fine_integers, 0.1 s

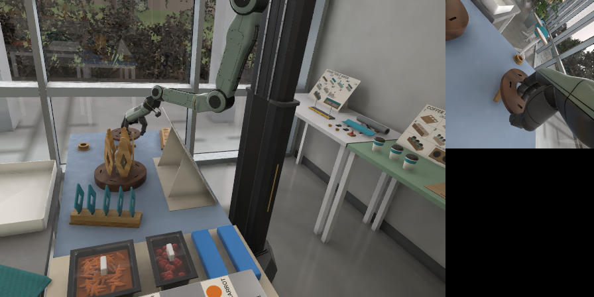R 371 -440 824, -8 -22 -97, 94 -34 0, 41, tips 19 25 148, 31 84 150, 8 86 149, -13 50 70. Base. Camera 815 974 1486, -52 -73 -44, -84 53 11
37139,-44001,82441,24486,17149,-2989,4072,1950,2506,14845,3105,8365,14977,802,8612,14941,-1329,4970,6956,0,0,0

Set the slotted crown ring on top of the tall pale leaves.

37315,-43959,83030,24477,17135,-2972,2585,2132,5031,14171,2983,7181,14677,742,7328,14548,-1327,5079,6784,-11,1,4
